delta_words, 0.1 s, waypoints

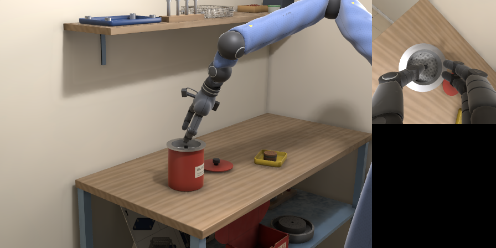R 15 510 1698, -37 87 32, 12 -30 95, 42, tips 0 -34 178, 15 30 178, -15 30 178. Base. Camera 708, 0 27 96, 100 -1 0

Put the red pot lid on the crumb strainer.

R right 47 up 3 away 54 tipnear 1 cw 5 tipleft 2 close 2t500502500i500501501m500501500 B500500500
